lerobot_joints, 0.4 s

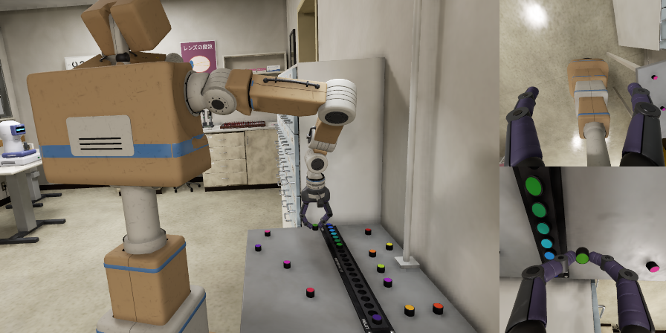R joints 38 83 -74 107 -45 -15 0, 269 -486 61, 17 4 -98, -26 97 0, 15, tips 0 -17 145, 0 15 146. L joints 120 -7 -112 74 -74 35 -101, 406 47 331, 0 0 -100, 0 -100 0, 126, tips 0 75 146, 0 -74 147. Torso joints 627. Base. Camera -816 -608 523, 93 29 -22, 29 -96 -6
{"right_j1.pos": 37.5, "right_j2.pos": 83.5, "right_j3.pos": -74.1, "right_j4.pos": 106.7, "right_j5.pos": -45.2, "right_j6.pos": -15.5, "right_j7.pos": 0.2, "right_grip.pos": 12, "right_thumb_x.pos": 0.0, "right_thumb_y.pos": -16.8, "right_thumb_z.pos": 145.2, "right_index_x.pos": 0.0, "right_index_y.pos": 15.2, "right_index_z.pos": 146.0, "left_j1.pos": 119.8, "left_j2.pos": -6.7, "left_j3.pos": -111.7, "left_j4.pos": 73.6, "left_j5.pos": -74.3, "left_j6.pos": 35.2, "left_j7.pos": -100.5, "left_grip.pos": 100, "left_thumb_x.pos": 0.0, "left_thumb_y.pos": 74.6, "left_thumb_z.pos": 146.0, "left_index_x.pos": 0.0, "left_index_y.pos": -74.1, "left_index_z.pos": 146.5, "t1.pos": 626.5, "forward.pos": 0.0, "left.pos": 0.0, "turn_left.pos": 0.0}

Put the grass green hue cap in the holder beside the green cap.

{"right_j1.pos": 26.1, "right_j2.pos": 97.0, "right_j3.pos": -83.7, "right_j4.pos": 104.3, "right_j5.pos": -18.8, "right_j6.pos": -3.2, "right_j7.pos": -11.8, "right_grip.pos": 0, "right_thumb_x.pos": 0.0, "right_thumb_y.pos": -7.6, "right_thumb_z.pos": 141.5, "right_index_x.pos": 0.0, "right_index_y.pos": 0.6, "right_index_z.pos": 139.8, "left_j1.pos": 119.7, "left_j2.pos": -6.7, "left_j3.pos": -111.9, "left_j4.pos": 73.4, "left_j5.pos": -74.3, "left_j6.pos": 35.2, "left_j7.pos": -100.7, "left_grip.pos": 100, "left_thumb_x.pos": 0.0, "left_thumb_y.pos": 74.6, "left_thumb_z.pos": 146.0, "left_index_x.pos": 0.0, "left_index_y.pos": -74.1, "left_index_z.pos": 146.5, "t1.pos": 626.5, "forward.pos": 0.0, "left.pos": 0.1, "turn_left.pos": 0.0}
